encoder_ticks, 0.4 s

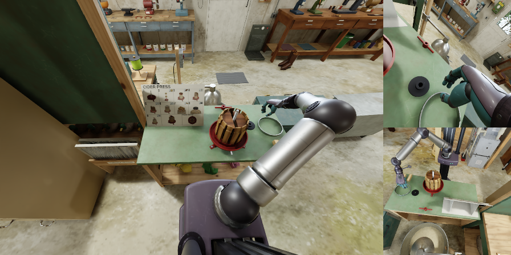R joints 53 57 16 62 27 49 -77, 587 -367 137, -1 6 -100, 96 27 0, 19, tips 15 29 124, 24 63 125, 6 63 125, -10 40 66, -22 39 59. Torso joints 697. Base. Camera 16 149 773, 59 -2 -81, -3 -100 0
2654,2694,2231,2758,2359,2604,1176,19,15,29,124,24,63,125,6,63,125,-10,40,66,-22,39,59,697,0,0,2048

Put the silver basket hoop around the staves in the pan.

2588,2875,2151,2520,2351,2535,1327,20,15,28,125,24,64,126,6,64,125,-10,40,67,-21,39,59,697,0,0,2048
